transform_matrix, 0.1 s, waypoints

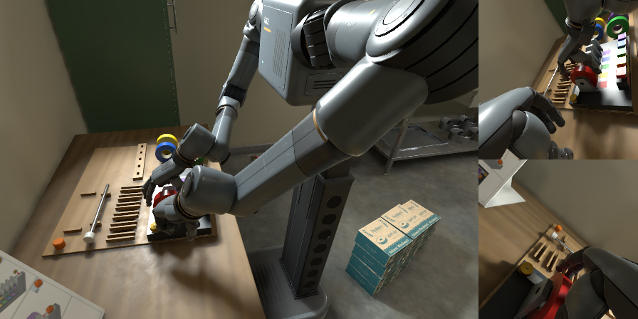R 455 71 106, 0 -4 -100, 100 -7 0, 91, tips 16 -6 123, 29 101 124, 6 101 124, -13 42 57. L 418 280 182, 0 0 -100, -66 75 0, 32, tips 17 -22 123, 26 -71 125, 6 -72 125, -13 -41 67. Base. Camera 394 718 673, -20 -80 -56, -97 23 2
right matrix: 0.066 0.998 -0.003 0.455 0.997 -0.066 -0.041 0.071 -0.041 0.000 -0.999 0.106; gripper: 0.091; thumb: 0.016 -0.006 0.123; index: 0.029 0.101 0.124; middle: 0.006 0.101 0.124; ring: -0.013 0.042 0.057
left matrix: -0.751 -0.660 0.000 0.418 -0.660 0.751 -0.003 0.280 0.002 -0.002 -1.000 0.182; gripper: 0.032; thumb: 0.017 -0.022 0.123; index: 0.026 -0.071 0.125; middle: 0.006 -0.072 0.125; ring: -0.013 -0.041 0.067
base: 0.000 0.000 0.000

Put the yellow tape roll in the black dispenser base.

right matrix: 0.067 0.998 -0.004 0.456 0.997 -0.067 -0.042 -0.064 -0.043 -0.001 -0.999 0.117; gripper: 0.096; thumb: 0.017 -0.013 0.122; index: 0.030 0.107 0.123; middle: 0.006 0.107 0.124; ring: -0.013 0.041 0.066
left matrix: -0.749 -0.663 0.001 0.418 -0.663 0.749 0.001 0.279 -0.002 0.000 -1.000 0.182; gripper: 0.033; middle: 0.006 -0.071 0.125
